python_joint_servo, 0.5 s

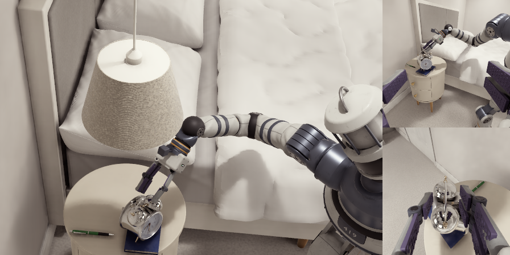R joints -5 51 -129 118 76 64 -9, 408 -482 193, 78 10 -62, 9 -99 -5, 45. L joints 146 32 37 79 31 -80 66, 444 54 343, -33 -93 -14, -94 33 5, 120. Torso joints 341. Camera 1116 325 1490, -53 -50 -69, -74 67 8
right.servo_j([-0.079, 0.896, -2.243, 2.057, 1.318, 1.113, -0.149])
right.gripper.move(0.045)
left.servo_j([2.540, 0.552, 0.643, 1.372, 0.542, -1.400, 1.146])
left.gripper.move(0.120)
torso.move(0.341)

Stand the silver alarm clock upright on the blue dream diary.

right.servo_j([-0.160, 0.832, -1.877, 2.162, 1.495, 1.367, -0.163])
right.gripper.move(0.078)
left.servo_j([2.538, 0.551, 0.643, 1.371, 0.542, -1.400, 1.146])
